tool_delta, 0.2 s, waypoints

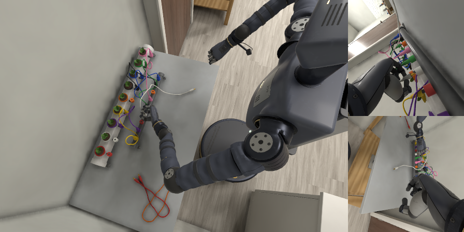R 178 965 686, -30 90 31, -71 0 -70, 11, tips 18 28 106, 18 66 108, 6 43 74, -10 40 66, -21 39 60. L -244 1006 388, -94 17 30, -30 0 -95, 1, tips 19 -35 105, 19 -57 107, 6 -45 62, -10 -43 55, -22 -42 51. Base. Camera 1106, -5 94 33, 100 5 0

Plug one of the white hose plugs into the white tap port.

R500500500500500500499t500500500i500500499m500500500r500500500l501500499 L498499500500500500499t501483491i504517488m500500500r500500500l500500500 B500500500
